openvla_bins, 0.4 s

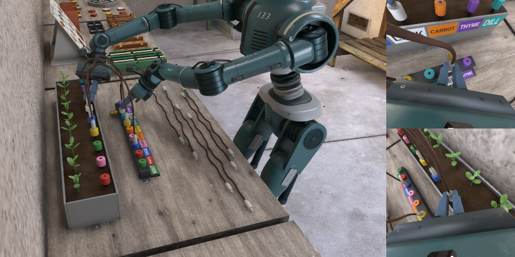R -360 -107 1376, -12 96 -25, -99 -9 13, 11. L -258 -95 1494, -70 54 47, 19 -49 85, 11. Base. Camera 744, 0 -86 -51

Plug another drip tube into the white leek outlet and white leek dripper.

127 132 130 129 129 127 0 128 131 130 128 129 126 0 128 128 128
